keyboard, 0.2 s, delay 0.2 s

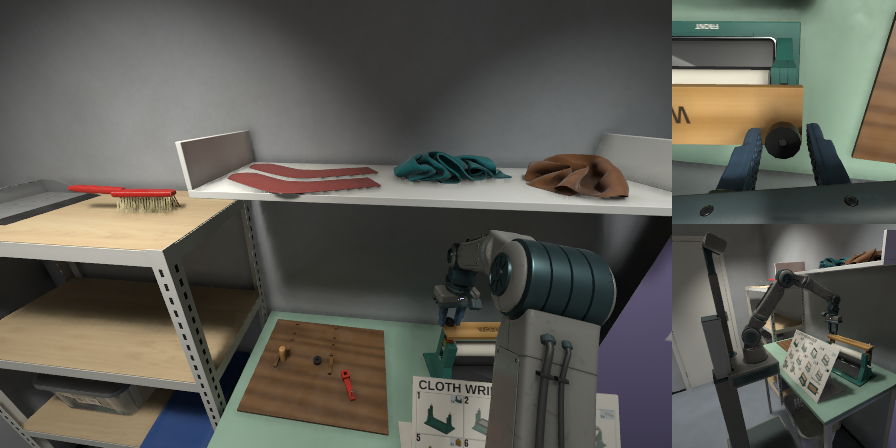R 340 573 545, 1 100 -1, -100 1 -9, 37. Base. Camera 808, 0 42 91, 100 0 0

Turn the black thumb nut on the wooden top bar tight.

> a1 s1 q25
